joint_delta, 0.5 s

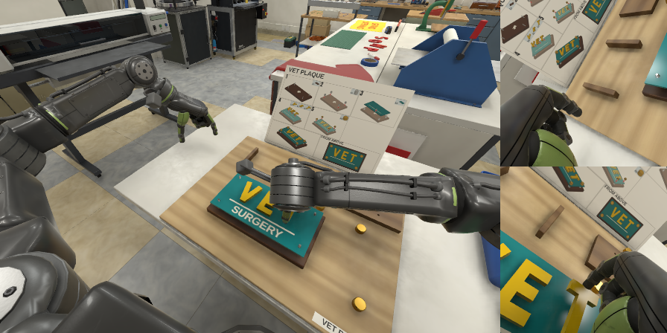R joints 90 6 -95 111 54 -100 112, 411 56 97, 1 0 -100, 99 -16 1, 43, tips 15 8 125, 15 87 126, 6 45 62, -10 42 56, -22 41 51. L joints 81 72 -72 85 106 -68 -33, 508 390 157, 0 0 -100, -72 70 0, 61, tips 15 5 124, 15 -98 125, 6 -44 74, -10 -40 66, -21 -39 59. Torso joints 408. Base. Camera 97 37 531, 65 29 -70, 40 -92 0

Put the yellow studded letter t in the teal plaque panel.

R494499496497495504500485t501517499i501484500m500500500r500500500l500500500 L500500500500500500500501t500500500i500500500m500500500r500500500l500500500
